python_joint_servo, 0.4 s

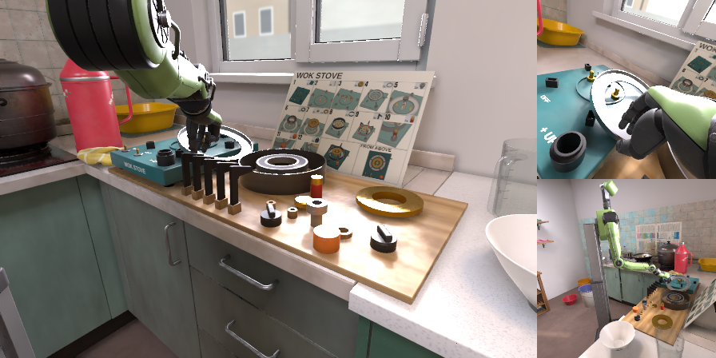R joints 0 1 81 -33 25, 517 -147 895, 21 25 -95, 93 -34 12, 17, tips 15 31 124, 24 63 125, 6 63 125, -10 41 66. Torso joints 935. Base. Camera -251 -325 1097, 94 0 -35, -1 -100 -2
arm.servo_j([-0.002, 0.009, 1.406, -0.584, 0.439])
arm.gripper.move(0.017)
arm.move_thumb(0.015, 0.031, 0.124)
arm.move_index(0.024, 0.063, 0.125)
arm.move_middle(0.006, 0.063, 0.125)
arm.move_ring(-0.010, 0.041, 0.066)
torso.move(0.935)
base.move(0.000, 0.000, 0.000)

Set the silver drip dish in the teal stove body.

arm.servo_j([0.013, 0.006, 1.352, -0.543, 0.443])
arm.move_thumb(0.015, 0.031, 0.125)
arm.move_index(0.024, 0.062, 0.126)
arm.move_middle(0.006, 0.062, 0.125)
